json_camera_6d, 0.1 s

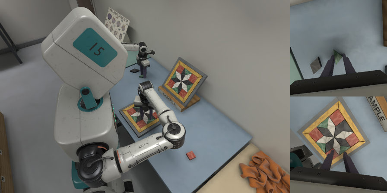R 9 128 1040, 2 67 74, 98 12 -13, 39. L -14 -177 1386, 2 68 74, 51 63 -59, 33. Camera 927, -2 -67 -74
{"right": {"position": [0.009, 0.128, 1.040], "rotation": [0.179, -0.734, 0.655, 0.984, 0.120, -0.134], "gripper": 0.039}, "left": {"position": [-0.014, -0.177, 1.386], "rotation": [0.858, -0.390, 0.334, 0.513, 0.626, -0.587], "gripper": 0.033}}

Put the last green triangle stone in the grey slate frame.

{"right": {"position": [0.026, 0.151, 0.999], "rotation": [0.179, -0.731, 0.659, 0.984, 0.120, -0.135], "gripper": 0.079}, "left": {"position": [-0.014, -0.178, 1.386], "rotation": [0.858, -0.392, 0.332, 0.513, 0.626, -0.587], "gripper": 0.028}}
